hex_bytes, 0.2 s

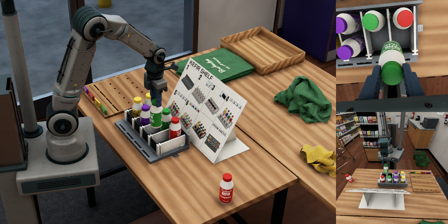R -54 1218 1800, 1 100 0, 52 -1 -86, 32. Base. Camera 1438, 0 58 82, 100 0 0

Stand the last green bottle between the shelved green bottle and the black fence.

85E6B9987800800800CC1800800800
